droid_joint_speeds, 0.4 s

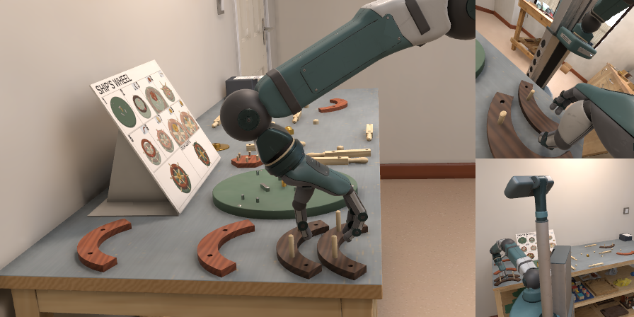R joints 43 64 54 100 -167, 438 -378 38, -11 -8 -99, -60 80 0, 48, tips 15 15 124, 24 78 125, 6 78 125. Torso joints 597. Base. Camera 1229 177 417, -71 -66 -25, -67 74 -7

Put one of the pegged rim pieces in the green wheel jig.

[0.00, 0.06, -0.01, -0.04, 0.00, 0.50, 0.000, 0.000, 0.000, 0.000, 0.000, 0.000, 0.000, 0.000, 0.000, 0.000, 0.000, 0.000, 0.000]
